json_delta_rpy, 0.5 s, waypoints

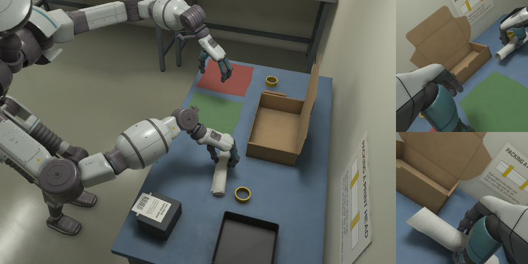R 960 -7 903, 18 -1 -98, 98 -2 18, 33, tips 20 25 154, 31 78 155, 6 79 155. L 815 351 1025, 0 -1 -100, -97 26 0, 86, tips 22 -5 153, 30 -111 155, 6 -112 155. Base. Camera 1096 -807 1939, -20 65 -74, 96 29 0

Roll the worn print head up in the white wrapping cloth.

{"right": {"position": {"x": -36.1, "y": 0.5, "z": 62.1}, "rotation": {"roll": 0.0, "pitch": 6.3, "yaw": 0.0}, "grip": 0.00, "thumb": {"thumb_x": 4.5, "thumb_y": 36.7, "thumb_z": -10.2}, "index": {"index_x": -1.4, "index_y": -22.3, "index_z": -8.2}, "middle": {"middle_x": 1.0, "middle_y": -11.8, "middle_z": -4.3}}, "left": {"position": {"x": -0.7, "y": 0.0, "z": 0.2}, "grip": 0.72, "thumb": {"thumb_x": 0.0, "thumb_y": 0.2, "thumb_z": 0.0}, "index": {"index_x": 0.0, "index_y": 0.2, "index_z": 0.0}, "middle": {"middle_x": -0.1, "middle_y": 0.0, "middle_z": 0.1}}, "base": {"forward": 0.1, "left": 0.1, "turn_left": 0.0}}
